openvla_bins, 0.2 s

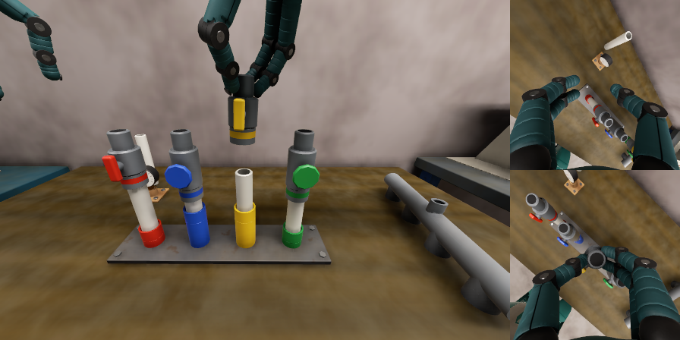R -14 -108 209, -26 70 66, 70 -34 63, 16, tips 0 -17 144, 12 17 146, -12 16 146. L -311 -124 226, 0 64 77, 64 -59 49, 45, tips 0 32 146, 12 -30 147, -12 -30 146. Base. Head 0 25. Camera 264, 0 -91 -42

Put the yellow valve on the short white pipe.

126 144 134 128 119 123 4 128 128 128 128 128 128 128 128 128 128 128 128 128 128 128 91 128 128 128 128 128 128 128 128 128 128 128 128 128 128
